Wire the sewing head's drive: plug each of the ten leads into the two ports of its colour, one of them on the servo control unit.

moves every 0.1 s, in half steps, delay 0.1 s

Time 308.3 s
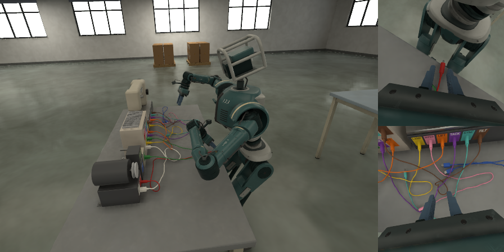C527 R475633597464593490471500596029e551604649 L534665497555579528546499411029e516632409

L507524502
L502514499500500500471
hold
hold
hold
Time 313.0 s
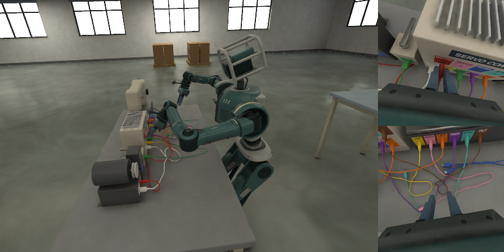C527 R476633597464593490471500596029e551604649 L437643498437577491486500599013e497614433

L478502496
L476502497
L473502497
L469502495
hold
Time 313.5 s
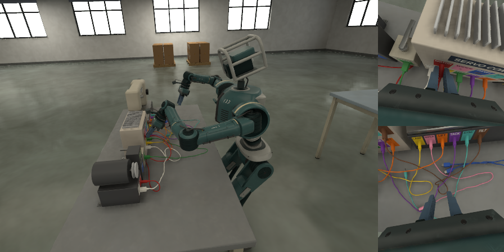C527 R476633597464593490471500596029e551604649 L435643498438578491487501599013e496613434

hold
L485502498
L497502500
L500502500
hold
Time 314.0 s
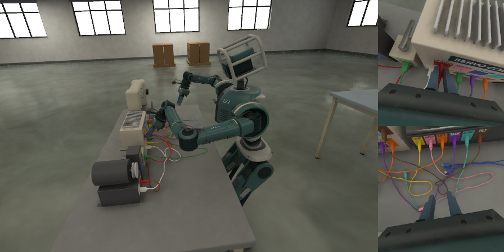C527 R476633597464593490471500596029e551604649 L435643498438578491487500599013e496614434

hold
hold
L498502501500500500517
hold
hold
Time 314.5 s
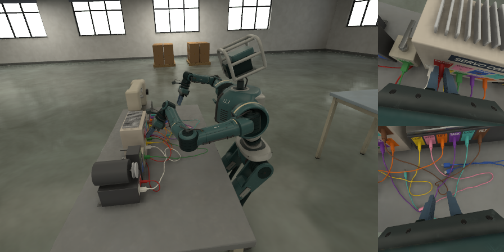C527 R476633597464593490471500596029e551604649 L435643498437577491486500599018e496614434

hold
L502498499
R505506496 L507492499
R511514491500498500500 L514482495
R520528483500484503500 L537468478
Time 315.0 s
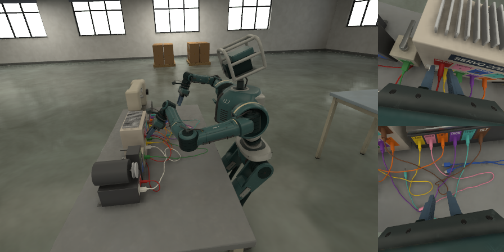C527 R476634597464593489471500596029e551604649 L436642498437577491486500599030e497614433

R526540475498466504500 L560460453500502497500
R527540473495446507500 L574470421501504492500
R524532476495432510500 L580484397501506489500
R521528479492426509500 L581496386501508486500
R521526481491424508500 L578500383502510485500
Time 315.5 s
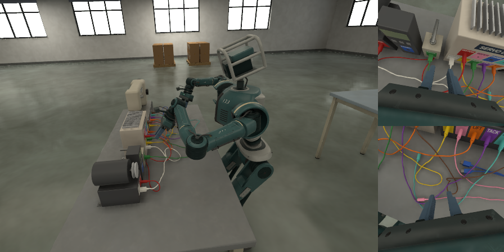C527 R483643590468590471432500573029e561605649 L454635478441580494490500600030e505611416

R521526481491422508500e498506501 L577502384501510483500
R522524483490422506500e484508500 L578500383501510483500e619488406
R521524484490422504500e467502502 L578500383501510483500e634484414
R521526484490422504500e453500501 L580500382500510484500e645482431
R521528484490422501500 L578500383498508486500e652480446
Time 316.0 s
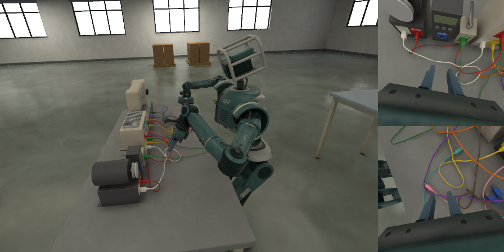C527 R489651585499584445400500502029e557605649 L477635443454589500501500600030e544609385

R521530487489426499500 L577500387499508487500
R519534488490434498500 L569500397499506490500
R515534490493446498500 L560500410499504493500
R511534491496466498500 L544500432499502496500
R506534492499484498500 L531502454
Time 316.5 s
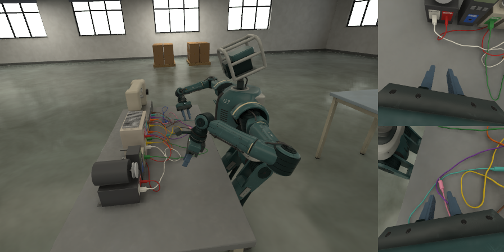C527 R493659582529579446413499451029e544606648 L494635419461592502506500600030e575603380

R503524495500494500500 L517502474500500497500
R502512496 L508500488
hold
R500500500
hold
hold
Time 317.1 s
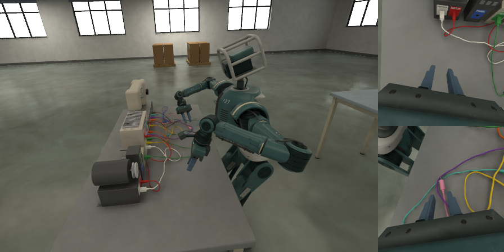C527 R494663581532579447415499447029e541606648 L497635414462593503506500600030e584601382

R503500492
R508502479
R513508467500504500500
R515516460500506500500
R513526467
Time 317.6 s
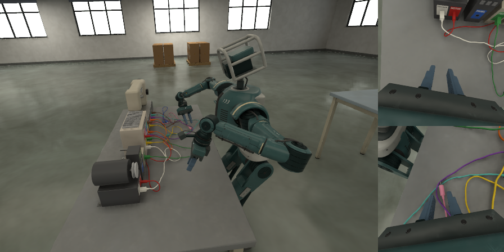C527 R497665574531579447414499449029e540607647 L497635414462593502506500600030e584601382

R508532479
R503524492
R500512497
R500504500
hold
